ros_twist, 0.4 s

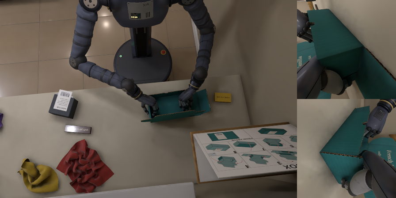R 569 2 35, 70 0 -71, -2 100 -2, 14, tips 14 38 122, 21 68 126, 4 66 125, -13 62 121, -27 63 109. L 569 222 28, 81 17 -57, -11 98 14, 0, tips 14 -38 124, 24 -51 126, 7 -51 124, -10 -43 56, -22 -42 51. Base. Camera 800 -30 1279, -24 2 -97, 10 100 0

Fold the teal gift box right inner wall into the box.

right_twist: {linear: {x: 0.000, y: 0.000, z: 0.000}, angular: {x: 0.00, y: 0.00, z: 0.00}}
right_gripper: {position: 0.000}
right_thumb: {thumb_x: 0.003, thumb_y: 0.012, thumb_z: -0.005}
right_index: {index_x: -0.001, index_y: -0.008, index_z: -0.003}
right_middle: {middle_x: -0.002, middle_y: -0.003, middle_z: 0.000}
right_ring: {ring_x: -0.001, ring_y: -0.003, ring_z: -0.002}
right_little: {little_x: 0.000, little_y: -0.004, little_z: 0.000}
left_twist: {linear: {x: 0.000, y: 0.000, z: 0.000}, angular: {x: 0.00, y: 0.00, z: 0.00}}
left_gripper: {position: 0.000}
left_thumb: {thumb_x: 0.000, thumb_y: 0.000, thumb_z: 0.000}
left_index: {index_x: 0.000, index_y: 0.000, index_z: 0.000}
left_middle: {middle_x: 0.000, middle_y: 0.000, middle_z: 0.000}
left_ring: {ring_x: 0.000, ring_y: 0.000, ring_z: 0.000}
left_little: {little_x: 0.000, little_y: 0.000, little_z: 0.000}
cmd_vel: {linear: {x: 0.000, y: 0.000}, angular: {z: 0.000}}
